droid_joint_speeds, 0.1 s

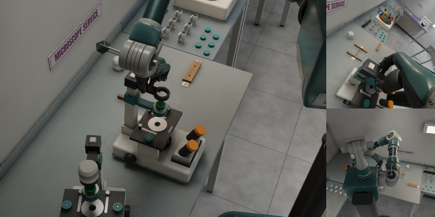R joints 107 9 -125 94 -74 96 4, 475 -54 277, 5 -2 -100, -32 -95 0, 17, tips 15 33 123, 23 64 125, 6 64 124, -10 42 56, -22 42 51. Torso joints 828. Base. Camera 385 862 1186, 3 -68 -73, -99 -9 5

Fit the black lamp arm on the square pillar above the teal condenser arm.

[-0.01, 0.00, -0.01, -0.01, -0.01, -0.01, -0.01, 0.98, -0.007, -0.061, 0.031, 0.001, 0.024, 0.013, 0.005, 0.025, 0.016, 0.000, 0.000, 0.000, 0.000, 0.000, 0.000, 0.000, 0.000, 0.000, 0.00]
